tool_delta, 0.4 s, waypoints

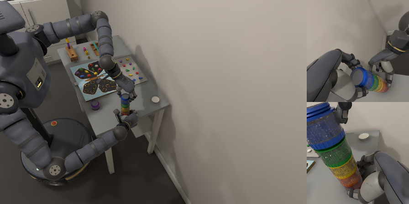R -47 1000 654, -35 65 68, 89 1 46, 41, tips 17 16 124, 24 73 125, 7 71 125, -10 43 56, -22 42 51. L -52 853 663, 0 100 1, -93 0 36, 42, tips 15 -15 124, 24 -72 125, 6 -72 125, -10 -43 56, -22 -42 51. Base. Camera 1021, 9 79 60, 99 -11 0

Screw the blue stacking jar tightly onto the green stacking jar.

R501504502529500476485t502542486i497477492m499481493r500499500l500500500 L501501503500500583485t504457485i497521494m499522491r500501500l500500500 B500500500
